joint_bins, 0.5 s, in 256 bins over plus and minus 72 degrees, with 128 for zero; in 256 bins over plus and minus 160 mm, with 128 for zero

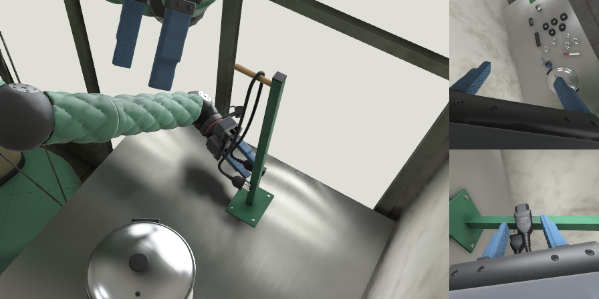R joints 93 -19 -129 74 -156 91 28, 848 333 980, 98 -15 -11, 13 16 98, 55. L joints 93 11 -31 73 79 -104 120, 882 2 1619, 27 -65 -71, -80 26 -54, 110. Torso joints 755. Camera 1161 -227 2006, -32 45 -83, 76 65 7

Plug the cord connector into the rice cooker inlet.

128 128 128 128 128 128 128 2 128 128 128 128 128 128 128 255 128
